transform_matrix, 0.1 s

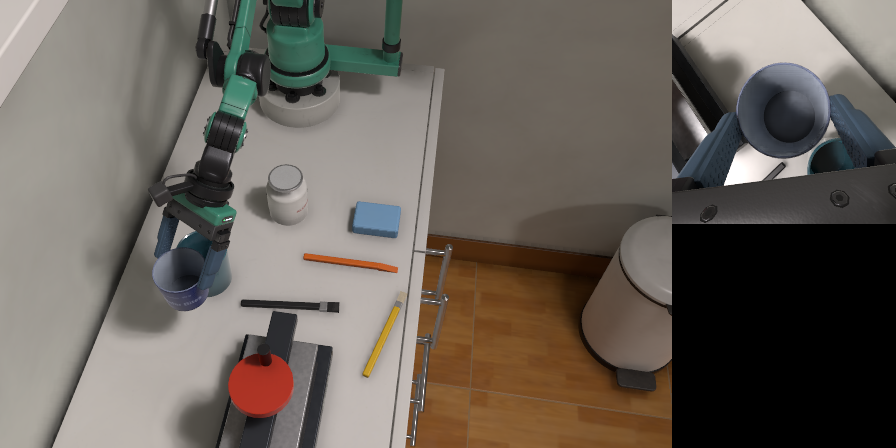R 461 -48 947, 52 -27 -81, -48 -88 -1, 65. Camera 890 219 1663, -58 -10 -81, -16 99 -1
matrix: 0.710 -0.478 0.517 0.461 -0.392 -0.879 -0.273 -0.048 0.585 -0.009 -0.811 0.947; gripper: 0.065

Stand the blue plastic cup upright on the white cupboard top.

matrix: 0.715 -0.465 0.522 0.497 -0.382 -0.885 -0.265 -0.045 0.585 -0.010 -0.811 0.917; gripper: 0.064
